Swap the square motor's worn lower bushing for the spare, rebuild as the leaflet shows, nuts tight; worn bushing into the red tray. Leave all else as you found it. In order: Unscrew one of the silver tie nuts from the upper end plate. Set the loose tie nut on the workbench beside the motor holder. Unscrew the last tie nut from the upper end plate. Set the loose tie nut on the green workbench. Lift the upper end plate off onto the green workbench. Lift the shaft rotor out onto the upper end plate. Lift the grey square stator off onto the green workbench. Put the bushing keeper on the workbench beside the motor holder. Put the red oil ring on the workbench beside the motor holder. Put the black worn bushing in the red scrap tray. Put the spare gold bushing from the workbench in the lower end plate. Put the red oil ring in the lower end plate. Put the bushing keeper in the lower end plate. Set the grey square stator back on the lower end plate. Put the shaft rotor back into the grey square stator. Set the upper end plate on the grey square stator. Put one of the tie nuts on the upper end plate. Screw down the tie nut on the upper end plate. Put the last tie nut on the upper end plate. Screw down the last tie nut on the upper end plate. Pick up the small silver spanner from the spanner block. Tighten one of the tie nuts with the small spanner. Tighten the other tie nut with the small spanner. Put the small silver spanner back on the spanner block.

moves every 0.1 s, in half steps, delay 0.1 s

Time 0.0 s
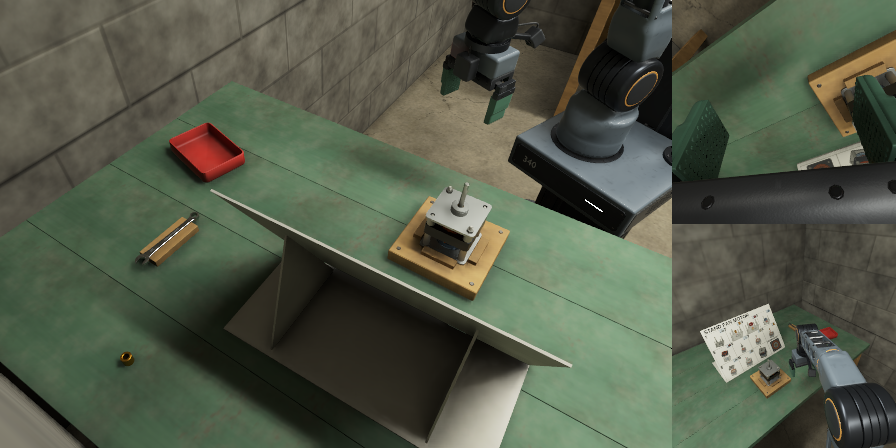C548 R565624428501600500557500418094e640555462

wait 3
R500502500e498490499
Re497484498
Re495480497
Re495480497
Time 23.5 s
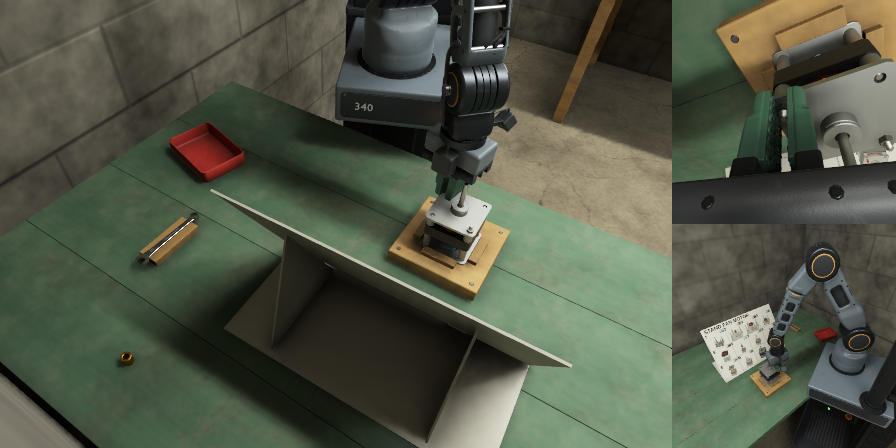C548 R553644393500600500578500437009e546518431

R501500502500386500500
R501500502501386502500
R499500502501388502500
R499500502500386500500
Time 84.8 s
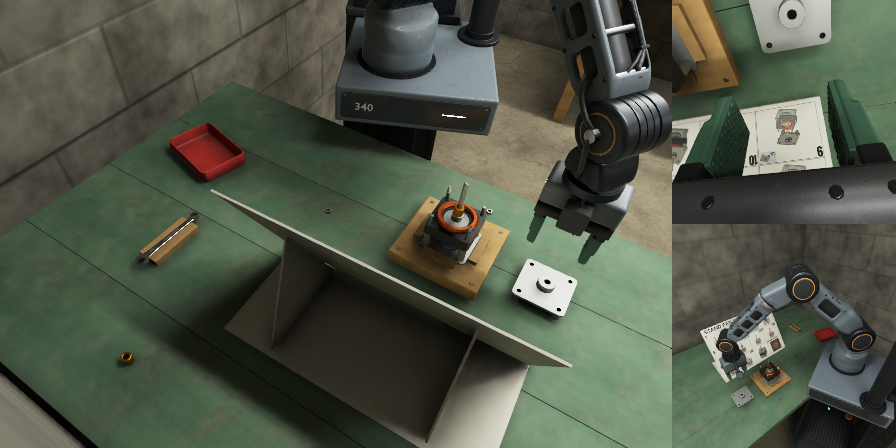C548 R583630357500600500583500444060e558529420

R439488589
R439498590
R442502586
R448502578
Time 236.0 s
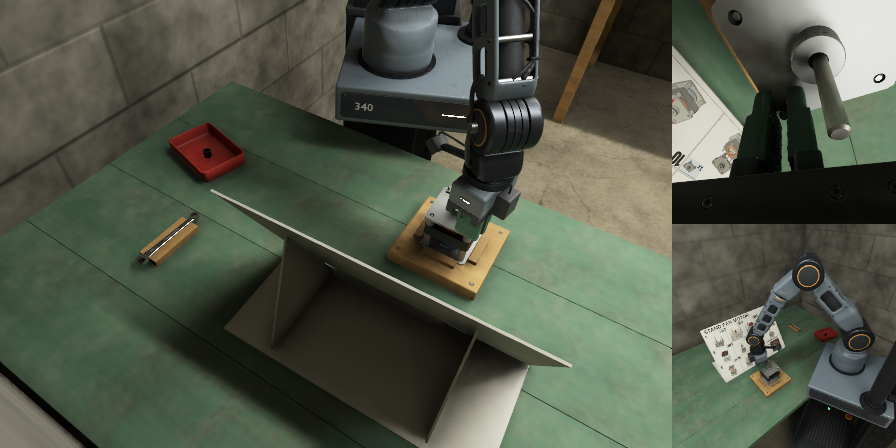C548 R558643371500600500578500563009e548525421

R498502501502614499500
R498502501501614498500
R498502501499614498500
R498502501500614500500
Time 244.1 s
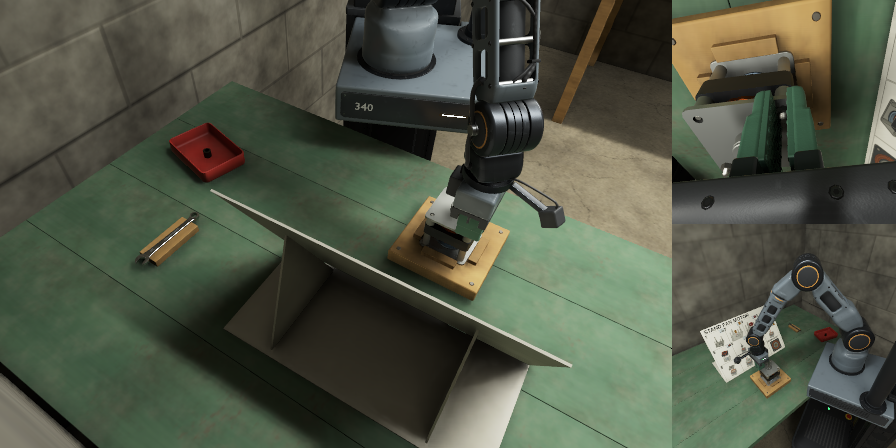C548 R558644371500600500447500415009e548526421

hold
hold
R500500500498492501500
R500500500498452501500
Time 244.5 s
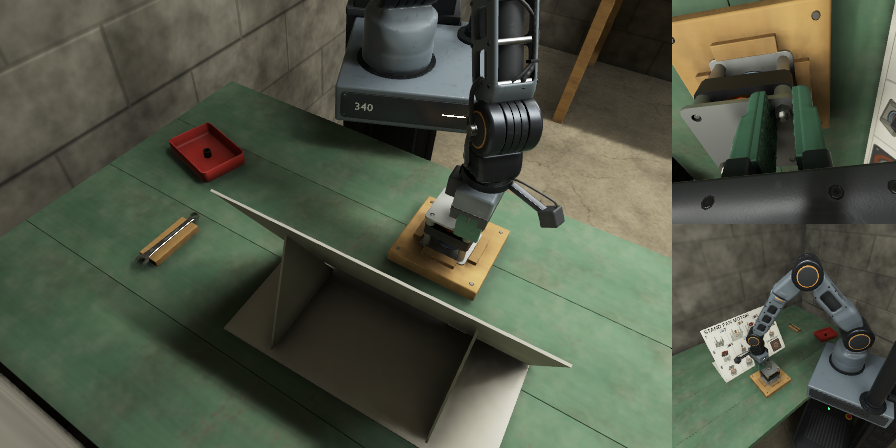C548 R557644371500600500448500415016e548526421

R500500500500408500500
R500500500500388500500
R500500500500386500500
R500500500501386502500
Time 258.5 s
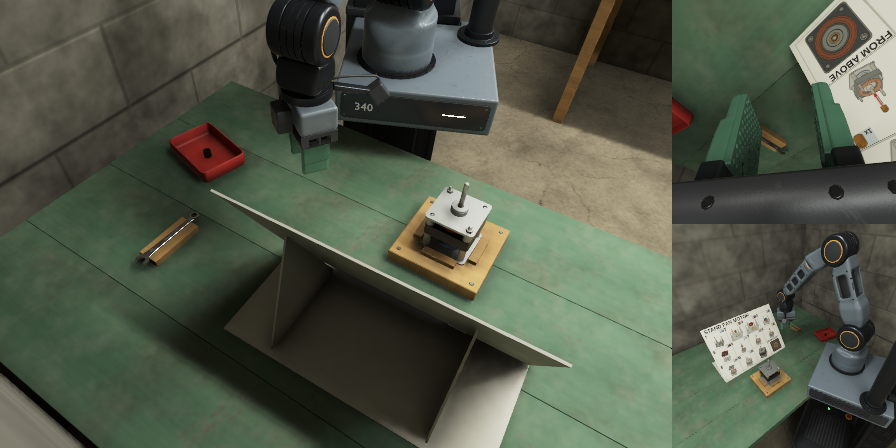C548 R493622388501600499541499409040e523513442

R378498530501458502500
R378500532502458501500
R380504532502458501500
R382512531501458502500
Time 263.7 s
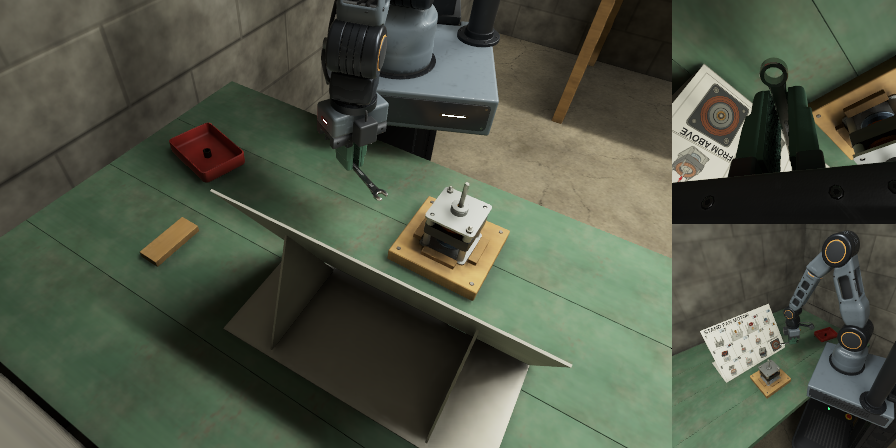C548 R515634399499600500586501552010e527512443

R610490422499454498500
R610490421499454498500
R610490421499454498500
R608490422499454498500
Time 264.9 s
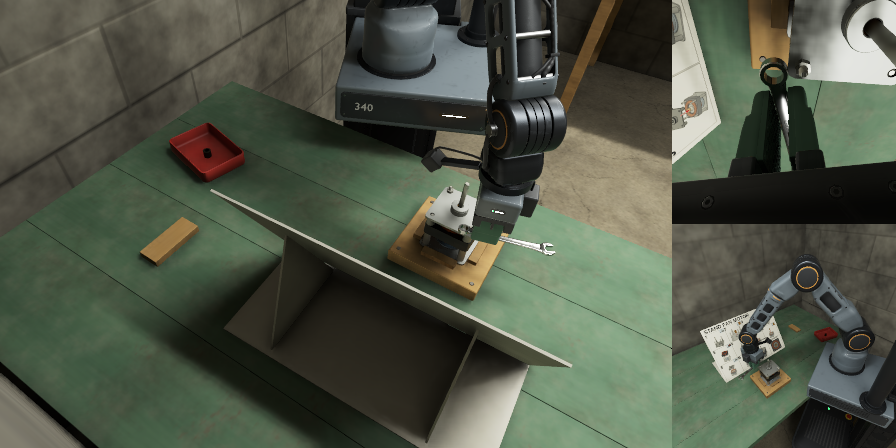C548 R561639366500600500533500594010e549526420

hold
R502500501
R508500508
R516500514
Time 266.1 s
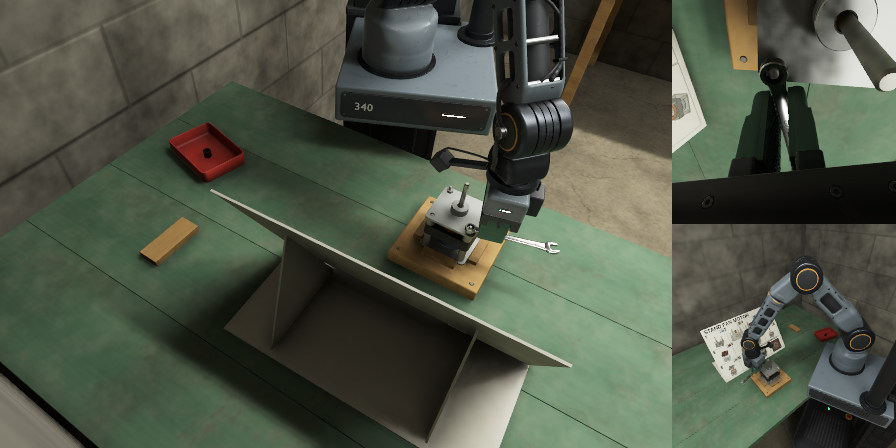C548 R565643369500600500533500594010e551527420

hold
hold
R500500500
R499500498500504500500
R499500496500516500500
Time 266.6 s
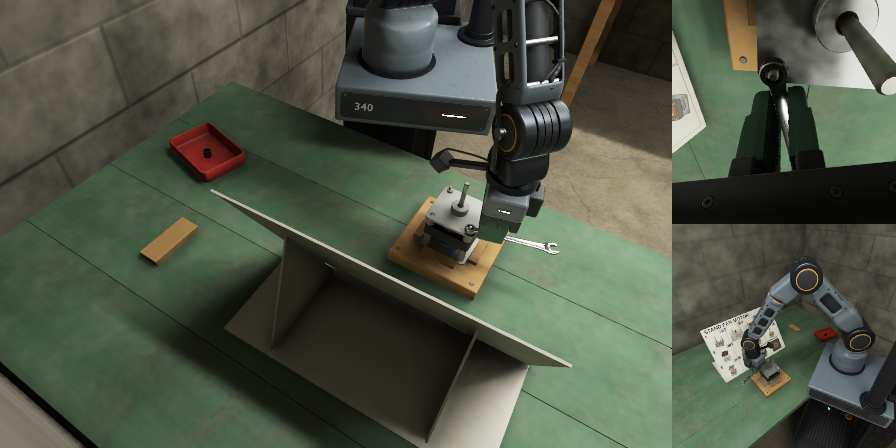C548 R565643369500600500533500594010e551527420

R496500493500532500500
R493500489499548498500
R491500488499562498500
R488500487500570500500
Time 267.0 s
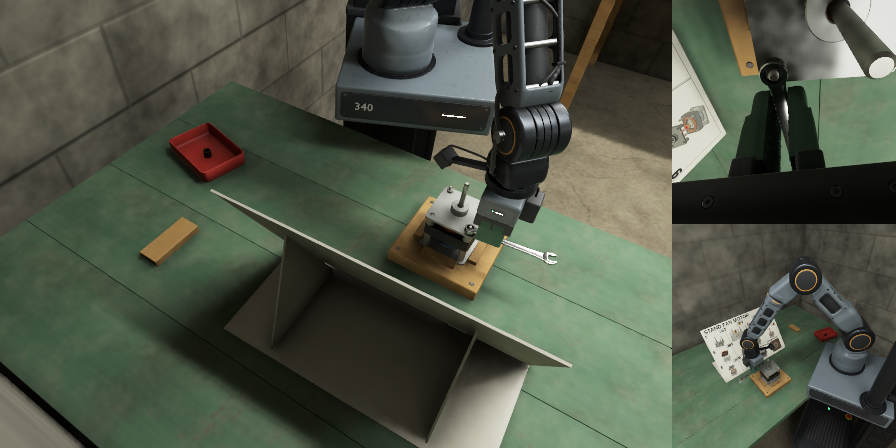C548 R564643367500600500553500585010e551528419

R487500489500572500500
R483500492500574500500
R483500492500574500500
R482500496500572500500
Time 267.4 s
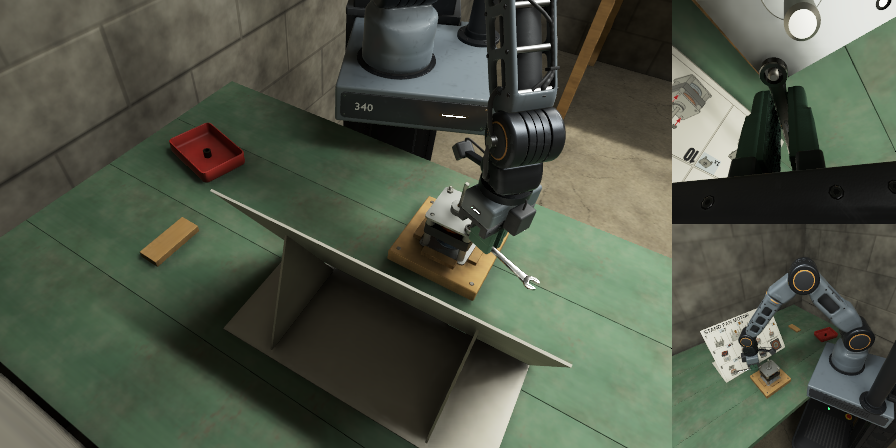C548 R561643364500600500588500548010e549528418

R481500499500574500500
R482500501500574500500
R482500503500574500500
R483500507500574500500
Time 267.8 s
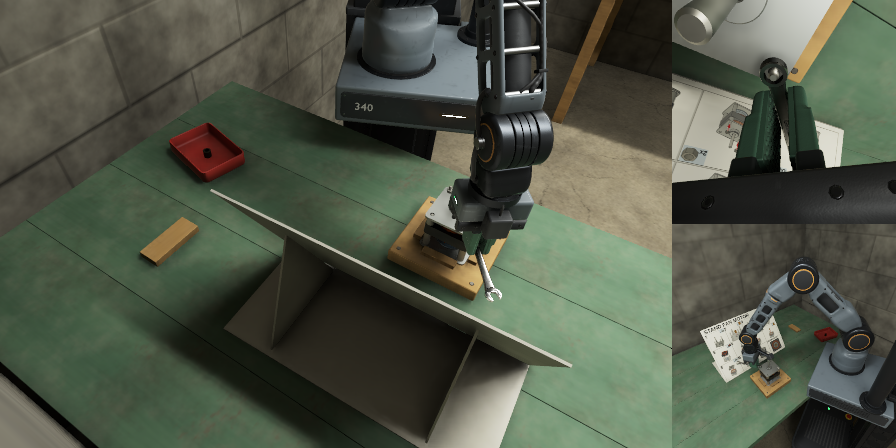C548 R558643363500600500600500499010e548528418

R482500509500576500500
R484500510500576500500
R485500512500574500500
R490500511500558500500
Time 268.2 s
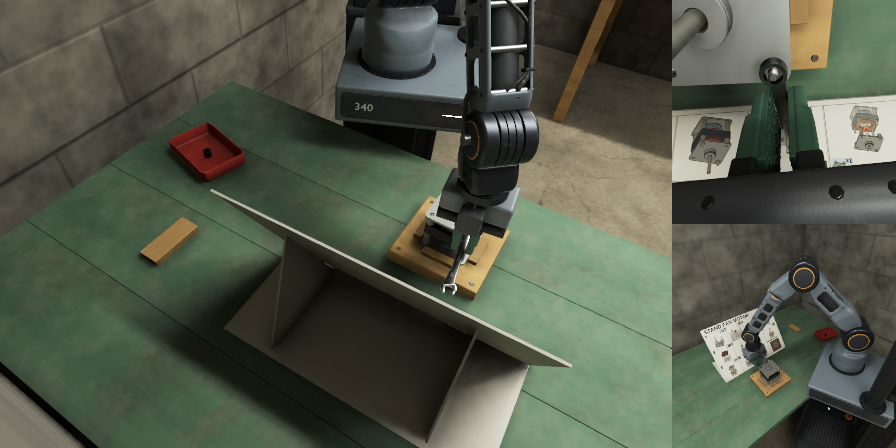C548 R554643365500600500586500450011e546528418

R494500510500540500500
R496500509500534500500
R496500509500532500500
R496500509500532500500
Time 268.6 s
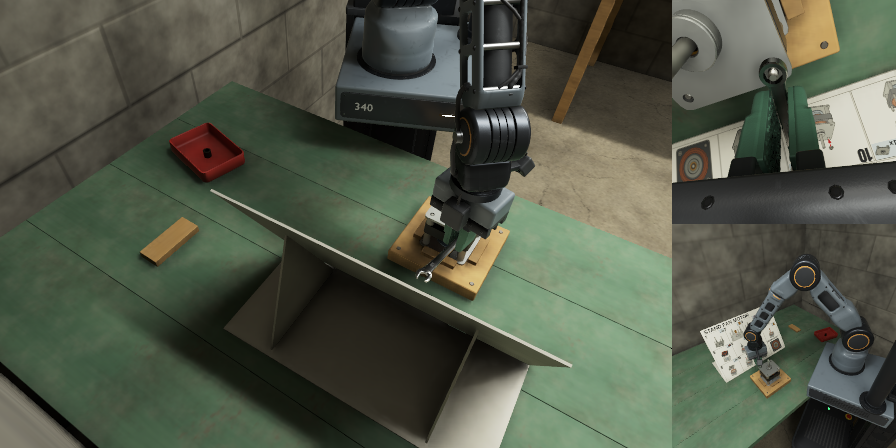C548 R552643366500600500569500427010e545527419

R496500509500532500500
R498500509500532500500
R498502509500534500500
R499502511500534500500
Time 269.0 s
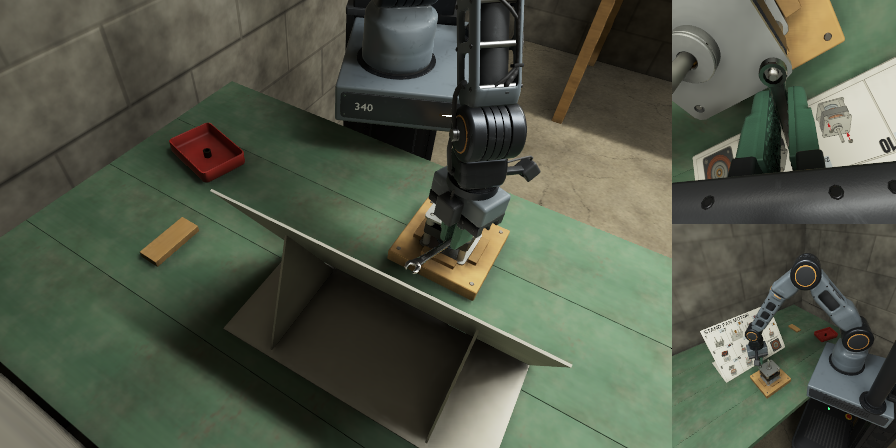C548 R551643367500600500556500417010e544526419

R499500511500532500500
R499500511500534500500
R499500511502534499500
R501502510502534499500
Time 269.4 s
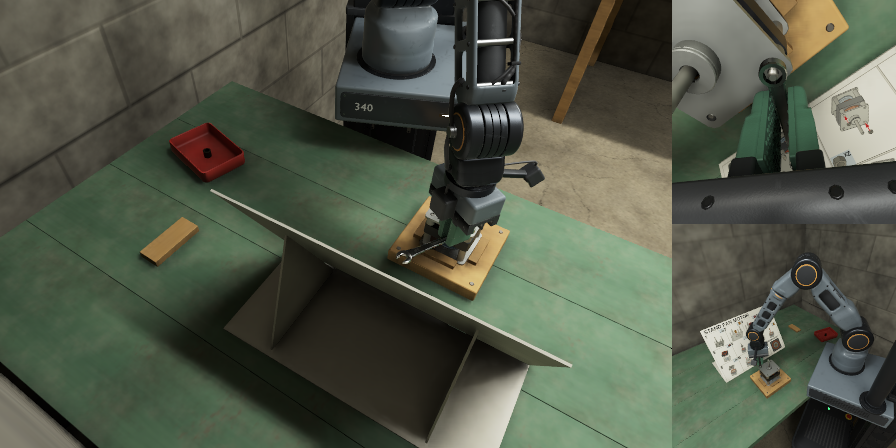C548 R551643368500600499540499409010e544526420

R501500510500534500500
R501500510500534500500
R501500510500534500500
R501500510500534500500
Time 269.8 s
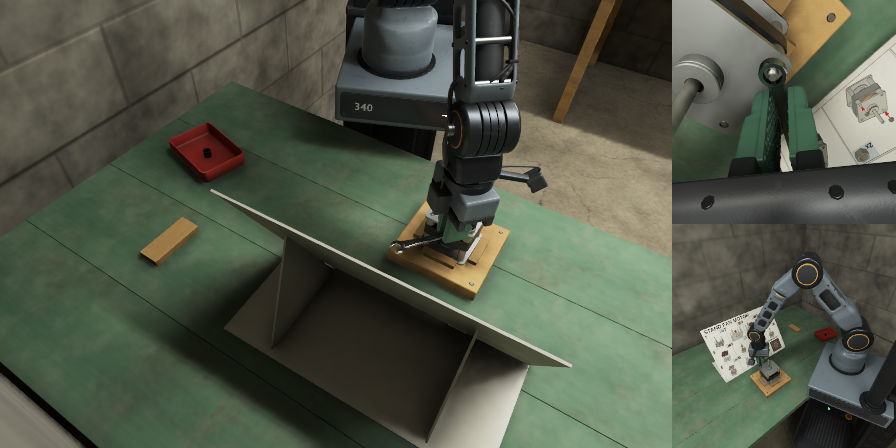C548 R550643369500600500524500403010e544525420

R501500512502534499500
R503500512502534499500
R503500512500536500500
R503500512500536500500
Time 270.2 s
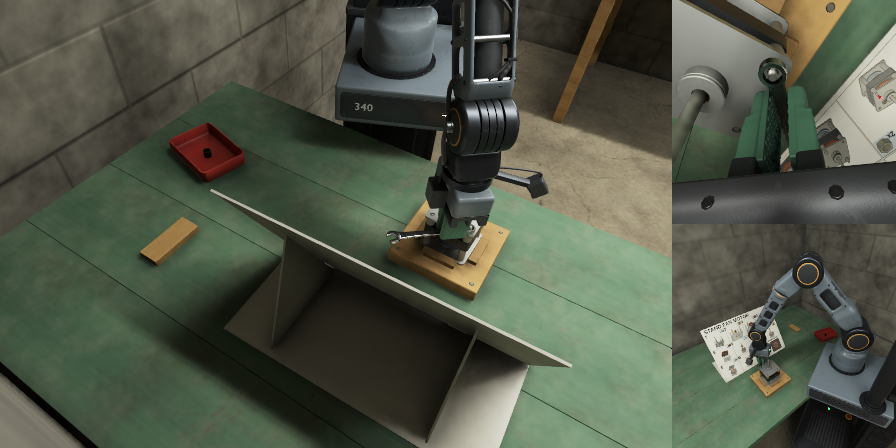C548 R550643371500600500508500400011e544525421

R505502511502534499500
R505502511501534498500
R505502511501536498500
R505500511501536498500
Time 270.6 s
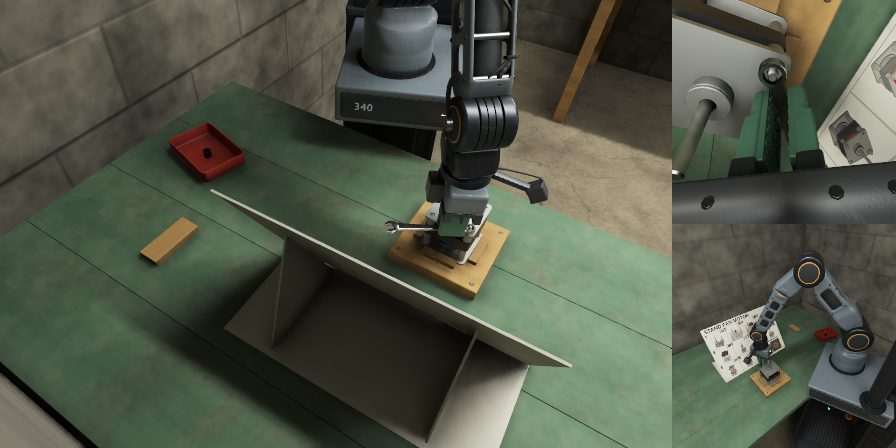C548 R550643372500600499491499400011e544524422

R505500511502536499500
R505500511501536498500
R505500513499536498500
R505502513502530499500
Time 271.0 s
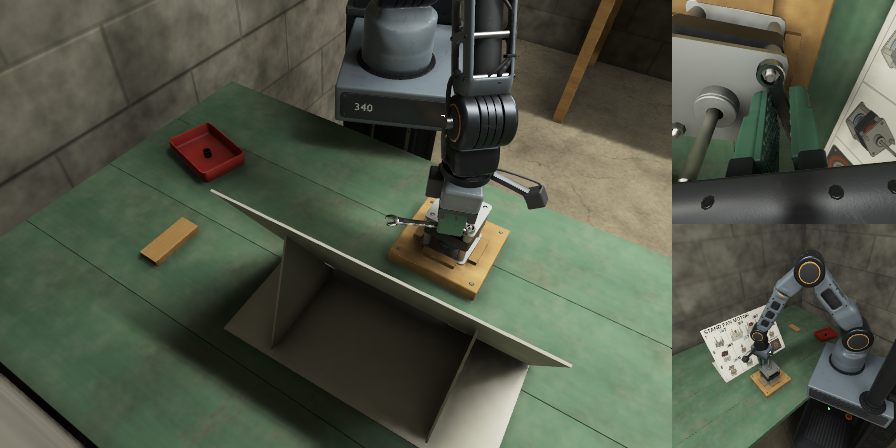C548 R550643373500600499475499403013e544524422

hold
hold
R504502509504504499500
R503502505504490499500
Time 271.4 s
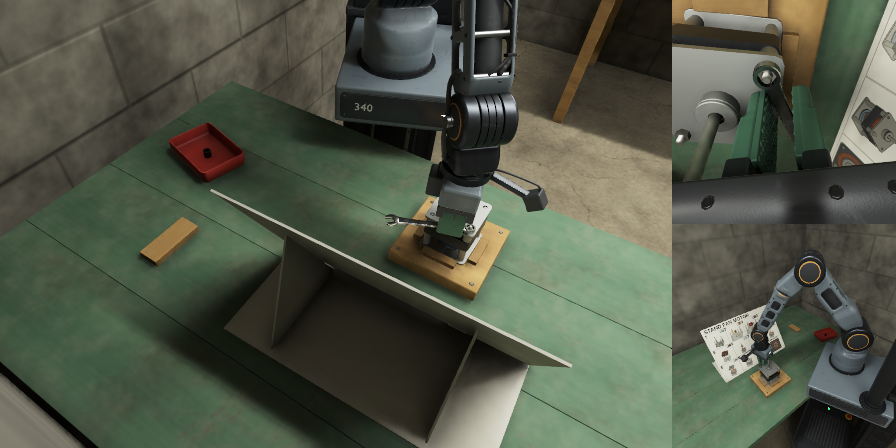C548 R550643373499600499469498405016e544524422

R501502502502484499500
R500502500502484499500
R500502500502494499500
hold
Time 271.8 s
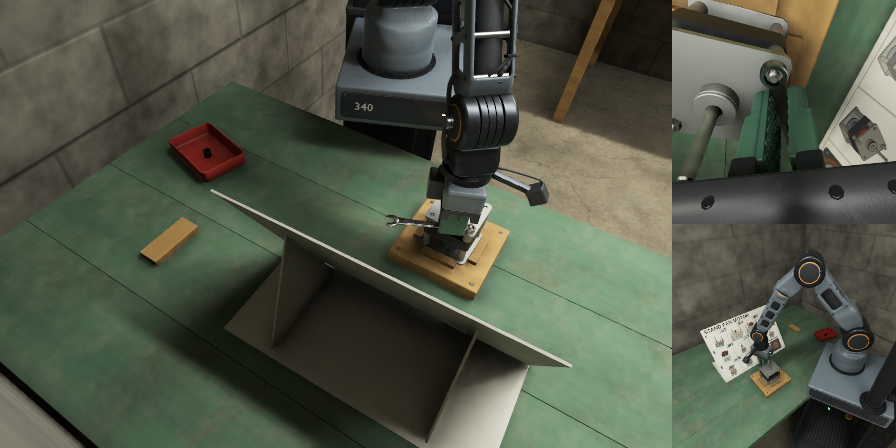C548 R550643372500600499485499401010e544524422

R501500502500502500500
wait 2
R500498500
R500494500500498500500
R500492500
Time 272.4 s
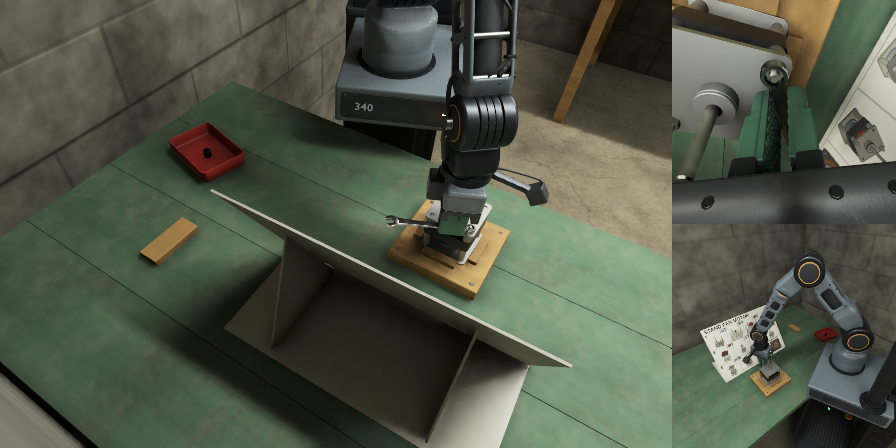C548 R550643372500600500485500401010e544524422

R500488500
hold
R499502498
hold
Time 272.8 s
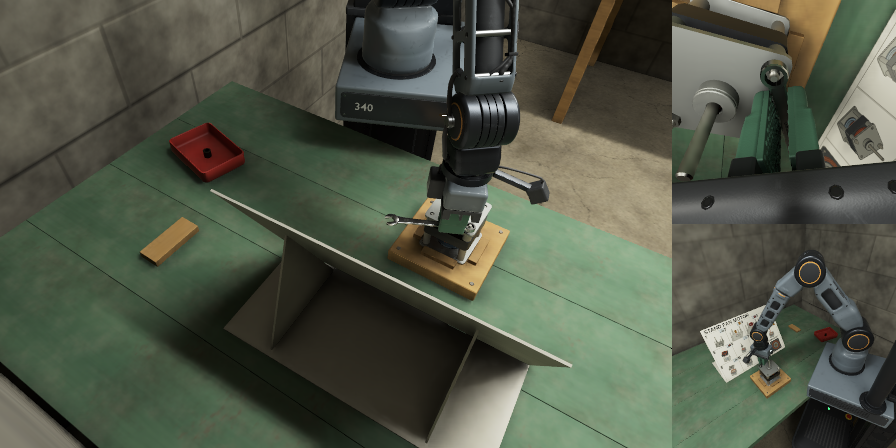C548 R550642373499600500486500401010e544524422

hold
hold
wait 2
R499500498500498500500
R499500498500496500500
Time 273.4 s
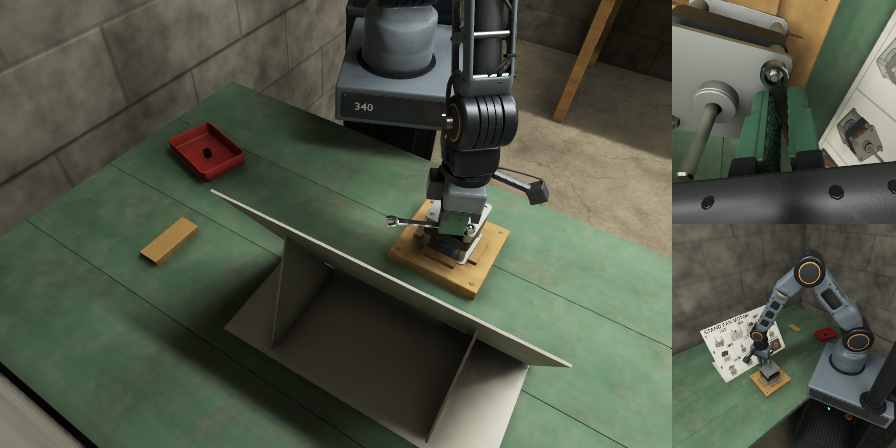C548 R550643372500600500486500401010e544524422

R499496498500496500500
R499492498
R499492498500498500500
hold
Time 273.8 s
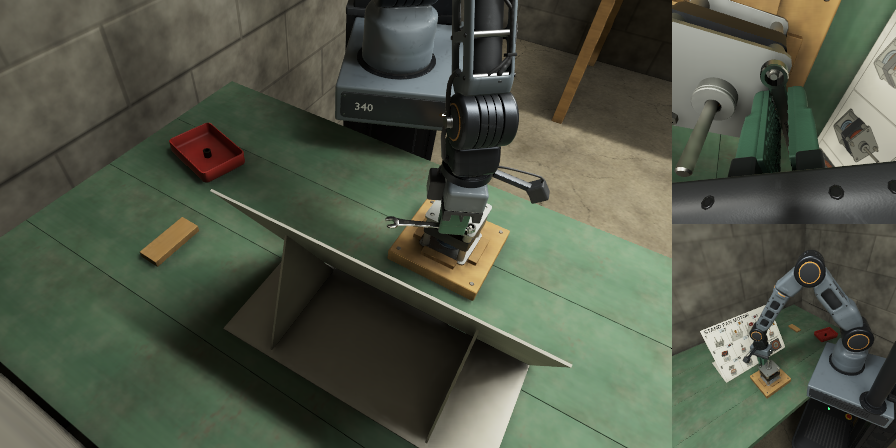C548 R550642372500600500489500401010e544524422

hold
hold
R498472501
R498442501500498500500
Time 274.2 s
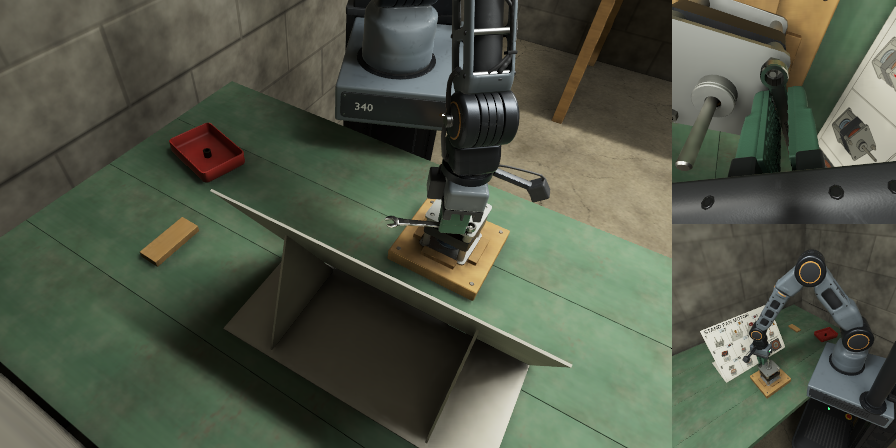C548 R550641372500600500489500401010e544524422

R501430504500488500500
R502436506501474502500
R503460510502448501500
R504484515502422499500
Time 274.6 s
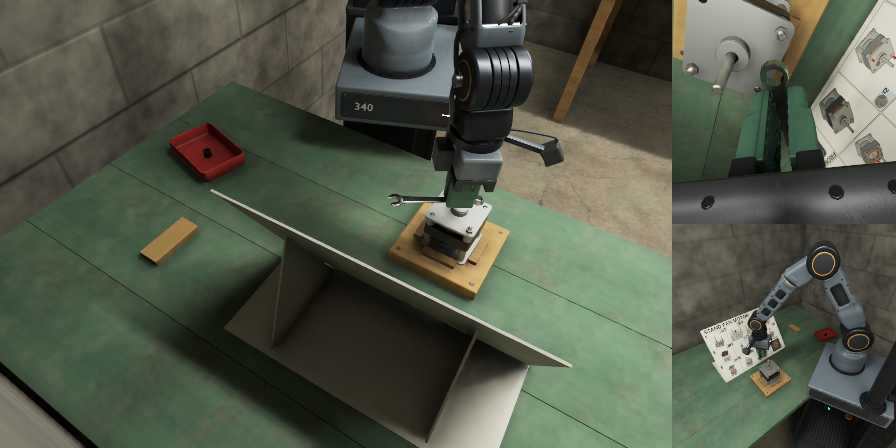C548 R550627373500600499505499400010e543517431

R505498517500410500500
R505500517500408500500
R507500519501406502500
R507500517501406502500
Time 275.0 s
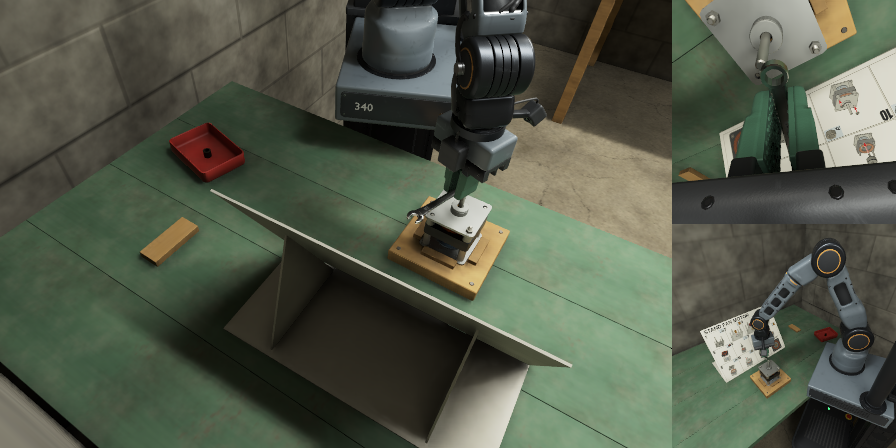C548 R551626377500600500566500425010e543516435

R505500517500406500500
R503500518500406500500
R505498517500408500500
R505498519500406500500
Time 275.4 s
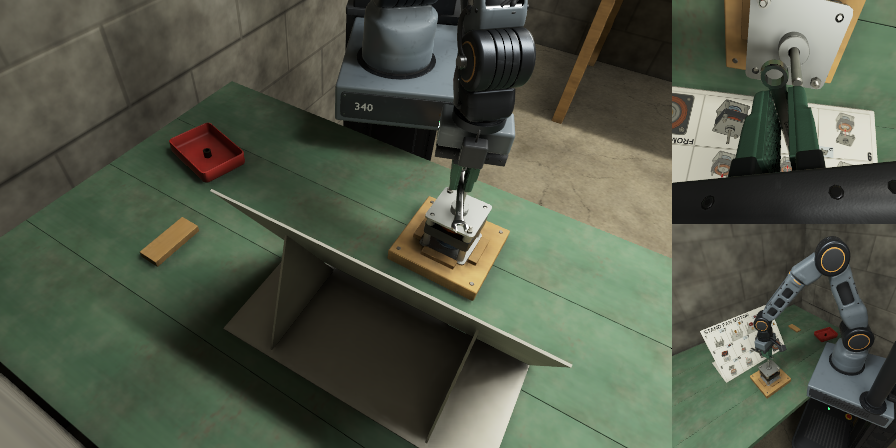C548 R552626381500600500599500488010e543514437

R505500519501406502500
R505500517501406502500
R507498517500406500500
R505500519500406500500
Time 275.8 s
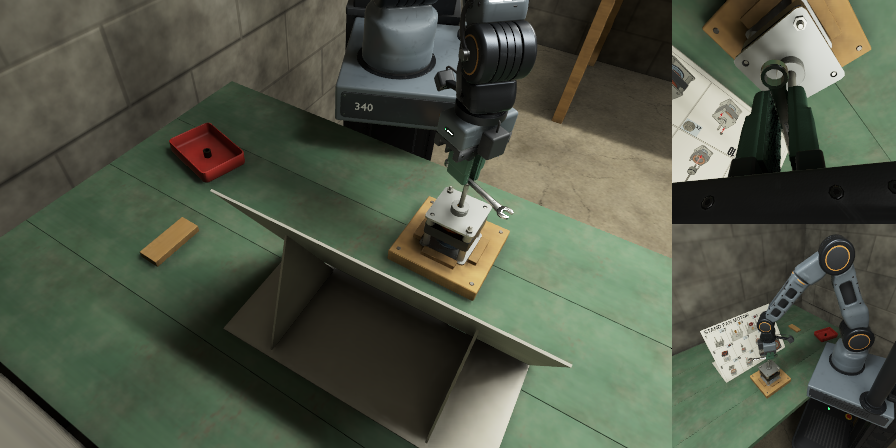C548 R554626384500600500583500556010e543513440

R505500519500406500500
R505500517500406500500
R505498517500406500500
R505498517501408502500
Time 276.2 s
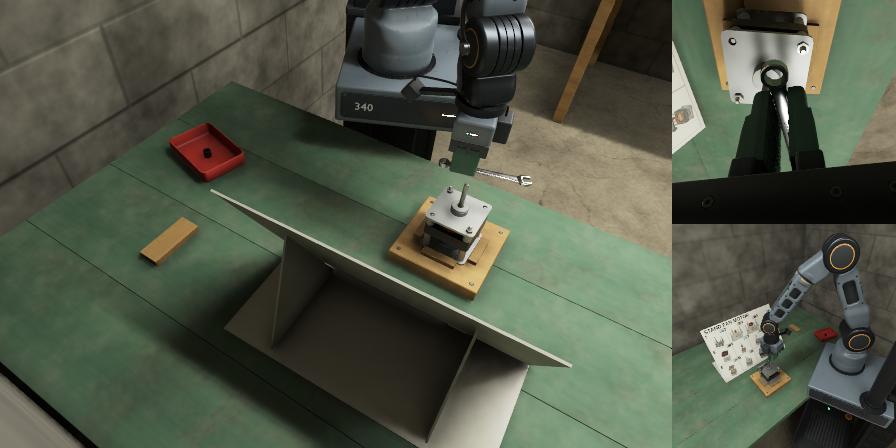C548 R555626389500600500525500597010e543512442

R505500517501408502500
R505500517500406500500
R505500519500406500500
R505500519500406500500
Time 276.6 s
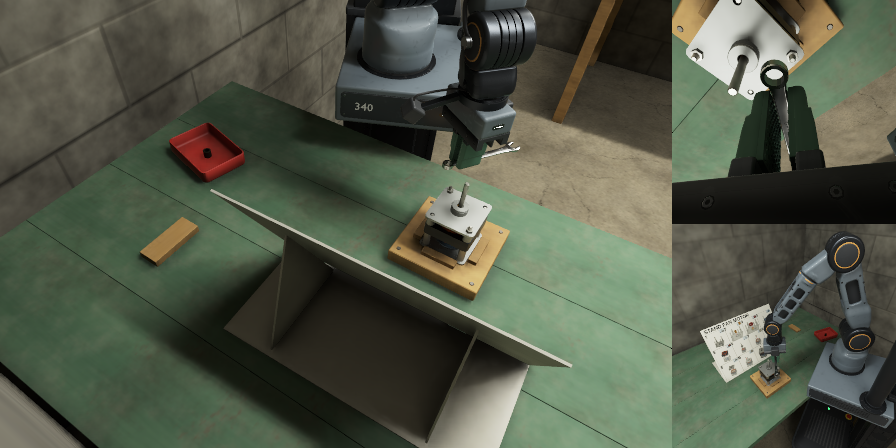C548 R556626393500600500456500590010e543511445

R505498517500406500500
R505500517500408500500
R504508515500414500500
R504520514500424500500
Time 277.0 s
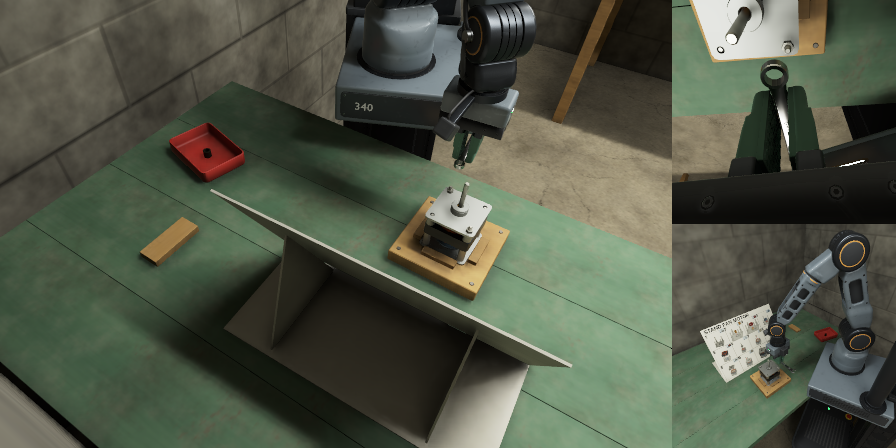C548 R557626397500600500408500540010e543510448

R503538512502444499500
R504552507500466500500
R502550501500484500500
R501540502
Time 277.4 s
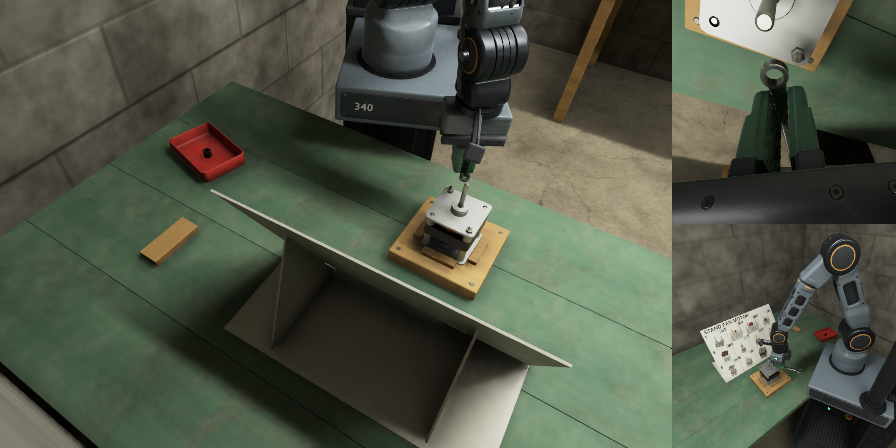C548 R558635399500600500400500504010e545512442

R498522501
hold
hold
R491500506
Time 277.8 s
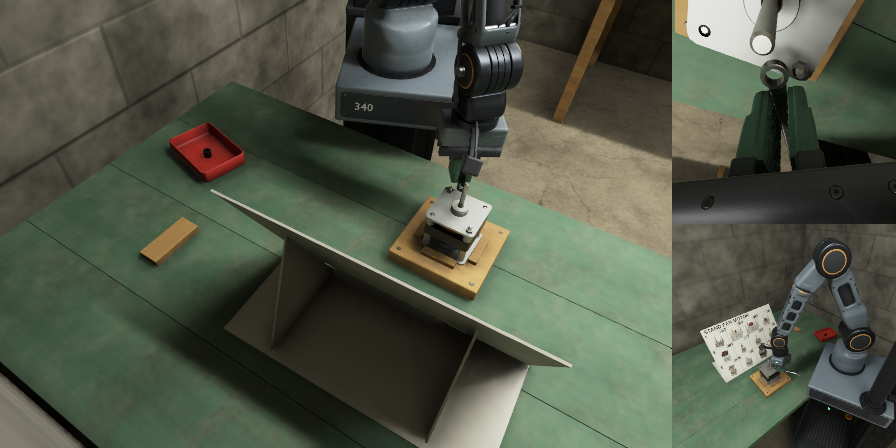C548 R558639399500600500400500503010e547515437

R483502513
R482504511
R486506508
R493510504
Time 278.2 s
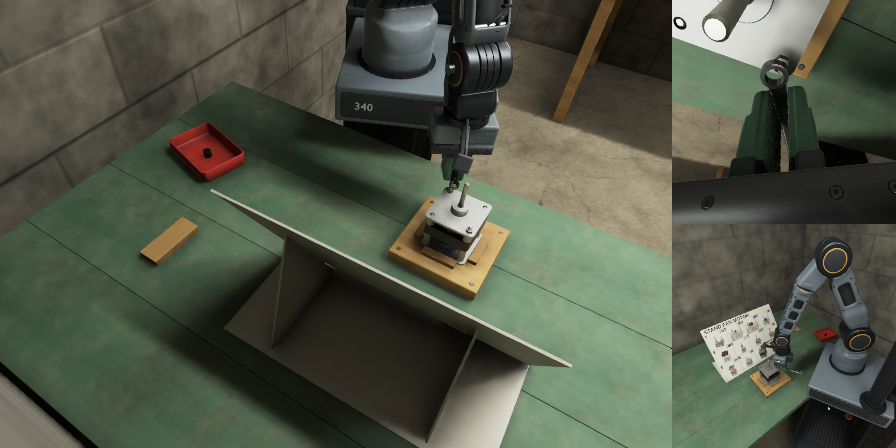C548 R554640401500600500400500503010e545514438

R498512501
R500510500
R500508500
hold
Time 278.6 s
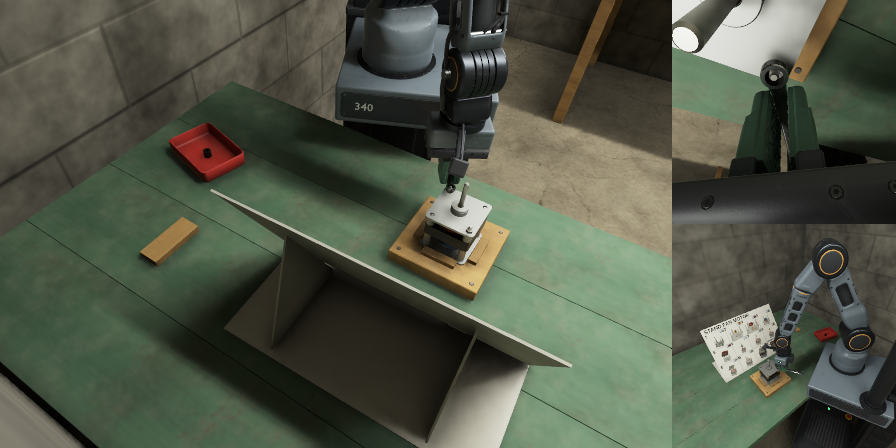C548 R554642401500600500400500503010e546515436

R500502500
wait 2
R500500500
R500502500500504500500
R504502499500516500500
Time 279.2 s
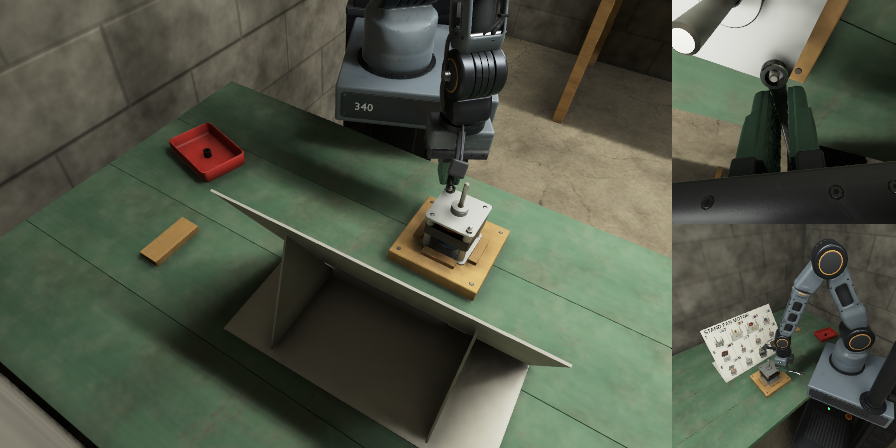C548 R554643401500600500400500503010e546516435

R508500498500532500500
R512500497500548500500
R513500495500560500500
R514500492500566500500
